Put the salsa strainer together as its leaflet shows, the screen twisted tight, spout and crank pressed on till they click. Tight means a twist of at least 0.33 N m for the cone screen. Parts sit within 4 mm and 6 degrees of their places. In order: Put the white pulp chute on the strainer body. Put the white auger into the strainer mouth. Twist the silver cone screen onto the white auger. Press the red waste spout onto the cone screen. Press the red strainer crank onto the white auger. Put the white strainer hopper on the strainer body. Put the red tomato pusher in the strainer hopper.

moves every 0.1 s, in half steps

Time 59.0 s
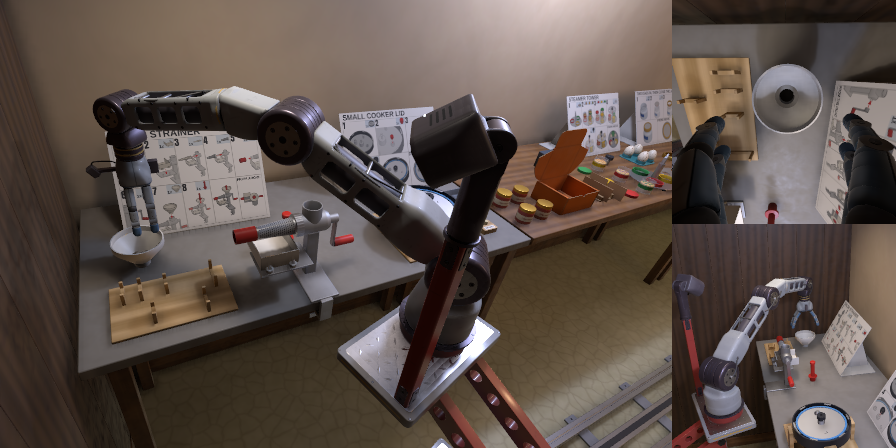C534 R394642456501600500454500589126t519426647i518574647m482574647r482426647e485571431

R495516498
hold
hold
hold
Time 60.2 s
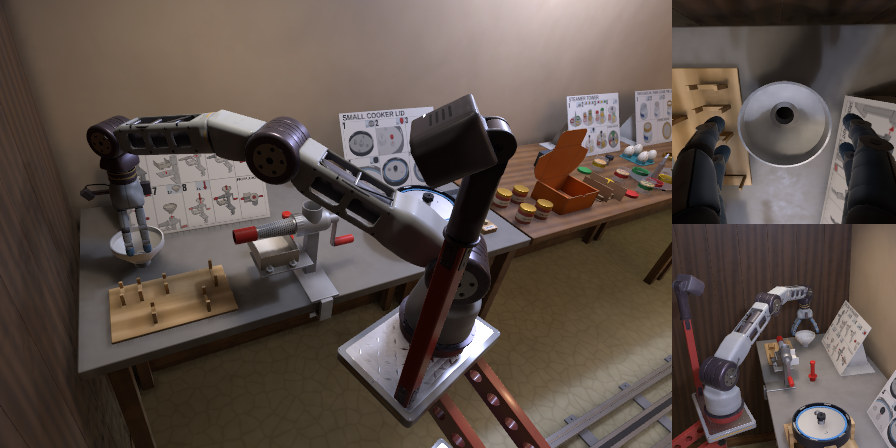C534 R389656454501600500454501589126t519426647i518574647m482574647r482426647e479581431

R496534497
R498528501
R500520500
R500514500
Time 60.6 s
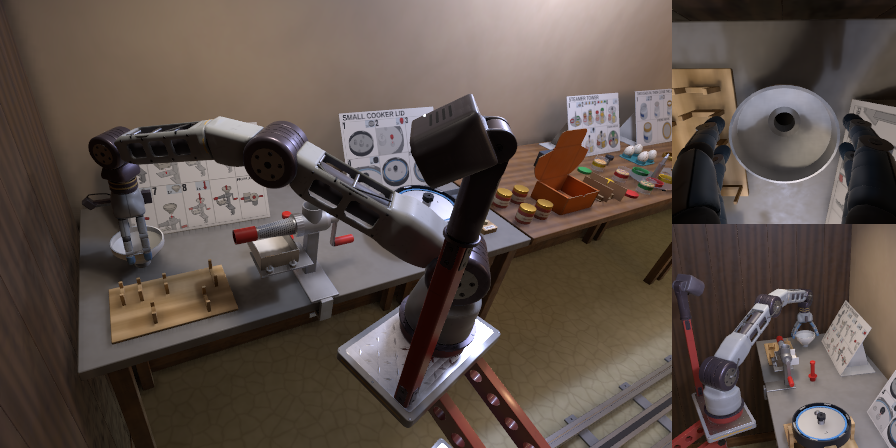C534 R388662454500600500454500589126t519426647i518574647m482574647r482426647e478583431

hold
R500502500
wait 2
R500502500t500501500i500499500m500499500r500501500
Rt500504500i500496500m500495500r500504500
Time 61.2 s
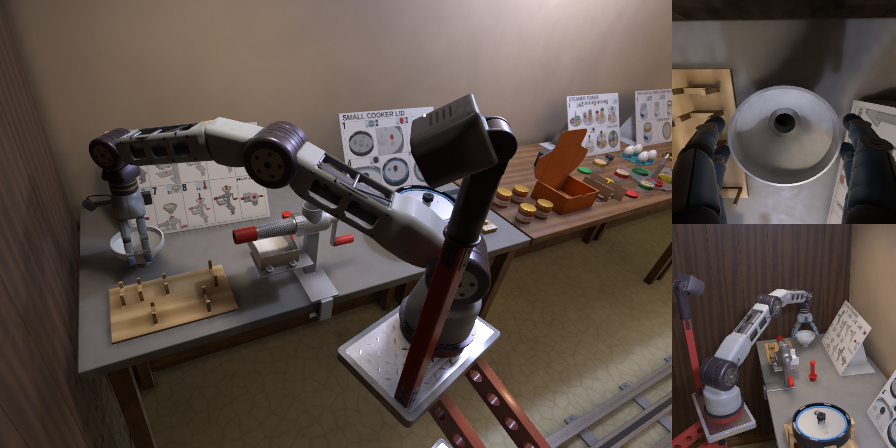C534 R388663454500600500454500589126t519426647i518574647m482574647r482426647e478583431

Rt500505500i500495500r500505500
Ri500496500m500496500r500505500
Rt500503500i500496500m500496500r500505500
Rt500503500i500496500m500496500r500505500
Ri500496500m500496500r500504500
Rt500503500i500496500m500501500r500499500
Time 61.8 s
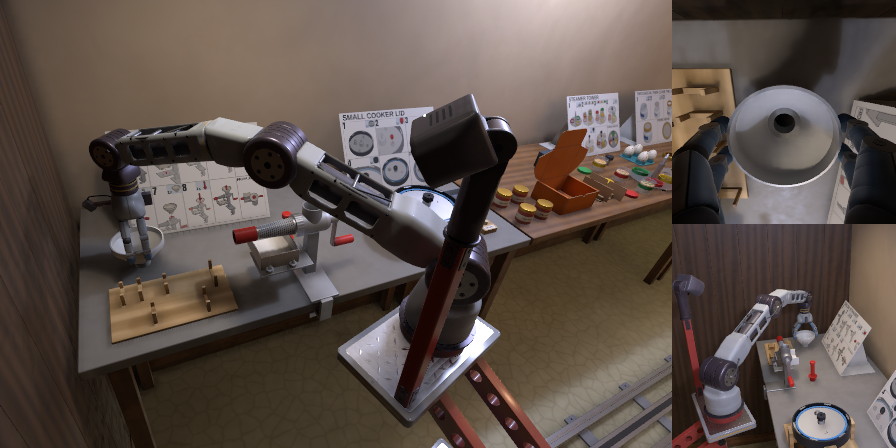C534 R388663454500600500454500589116t519434647i518565647m482567647r482434646e478584431

Rt500503500i500496500r500499500
Rt500503500i500501500
R500496500t500503501i500493502m500491502r500509502
R504474500t500509502i500484503m500482503r500519503
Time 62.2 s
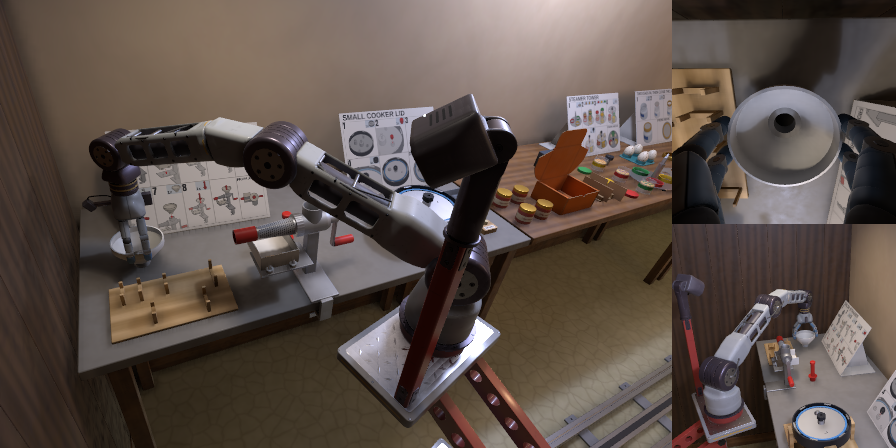C534 R388663454500600500454500589114t519435647i518565647m482568647r482434647e478584431

R512450501t500514503i500474503m500474503r500526503
R535434502i500476502m500477502
R561432504i500477502m500478503
R583432503t499514502i500478502
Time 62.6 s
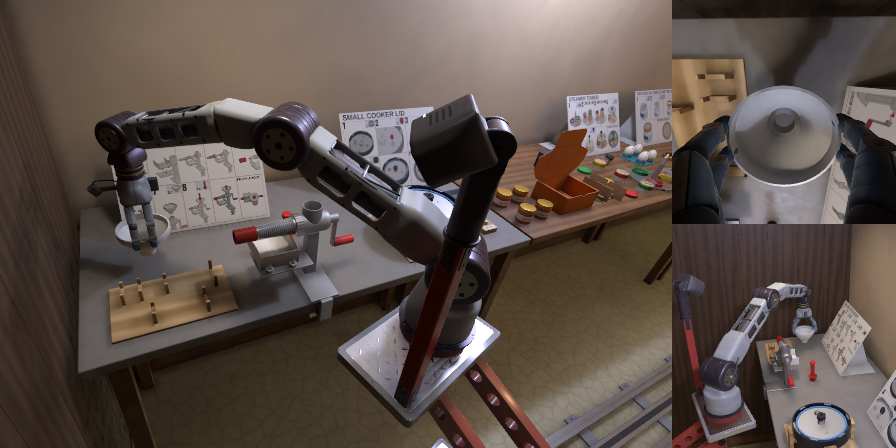C534 R396651454500600500454500589110t519436648i518562648m482564647r482435647e485570430

R592442503
R597444503
R597444503
R597444503
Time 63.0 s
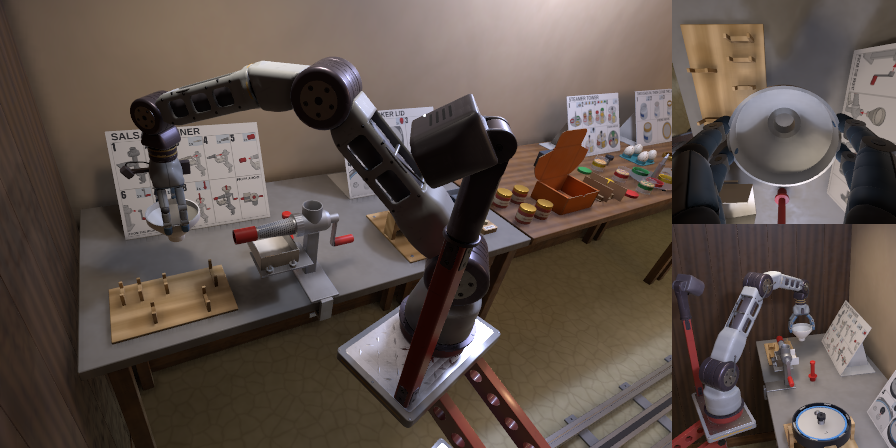C534 R416639455500600500454500589110t519436648i518562648m482565647r482436647e502548428

R595446504
R597446503
R597444503500502500500
R595444504
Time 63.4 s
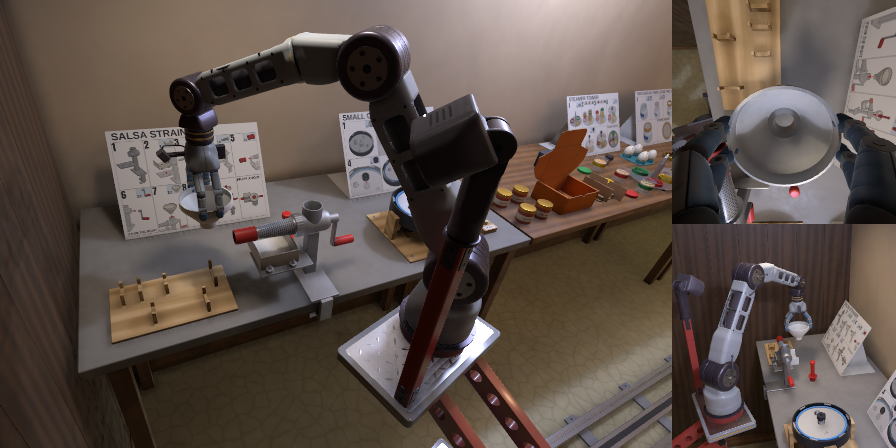C534 R437627456499600500455500589110t519436648i518562648m482565647r482436647e521534425

R595444504
R597446503501500497500
R597444503
R598448500
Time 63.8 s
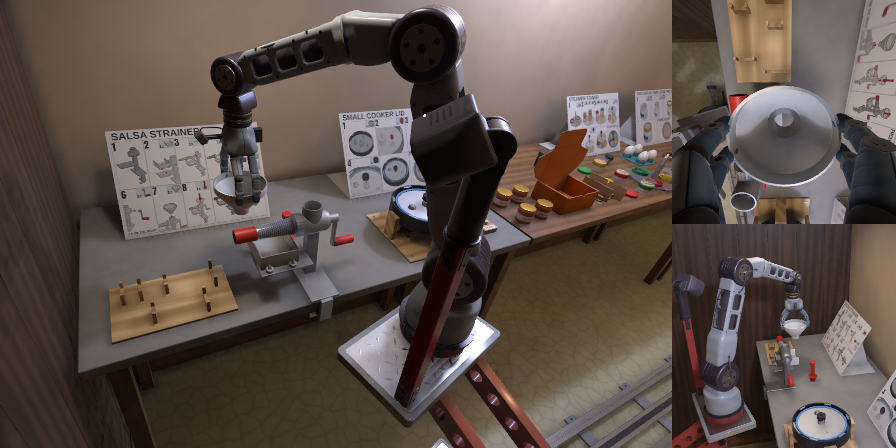C534 R457616456499600500455499589110t519436648i518562648m482565647r482436647e540524421

R599452499
R601458498
R603462497
R604466495
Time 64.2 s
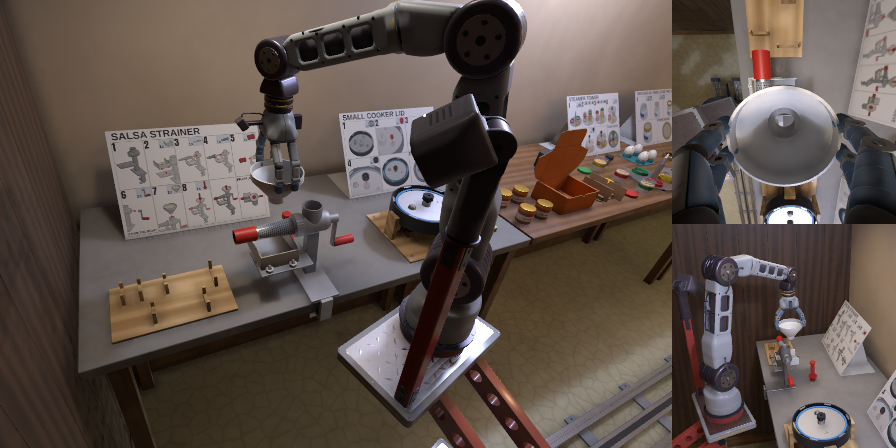C534 R479606456499600500455500589110t519436648i518562648m482565647r482436647e560519414

R598470493
R581480495
R562490497
R533506498
